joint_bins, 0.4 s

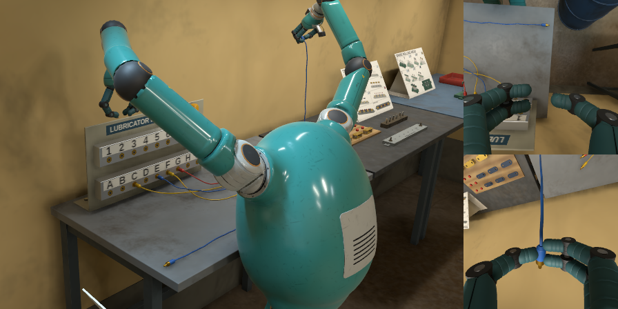R joints 122 98 -61 63 74 -100 -88, 449 -641 523, 58 -32 -75, 32 93 -16, 5, tips 0 -12 130, 12 11 130, -12 10 131. L joints 144 69 -112 80 132 -106 -56, 440 268 385, -13 1 -99, 1 100 1, 24, tips 0 22 129, 12 -20 130, -12 -20 130. Torso joints 471. Base. Camera -756 1201 861, 60 -72 -36, -75 -65 5

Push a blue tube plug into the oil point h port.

155 111 141 102 108 117 114 0 128 128 128 128 128 128 128 128 128 128 128 128 128 128 128 128 48 128 128 128 128 128 128 128 128 128 128 128 128 128
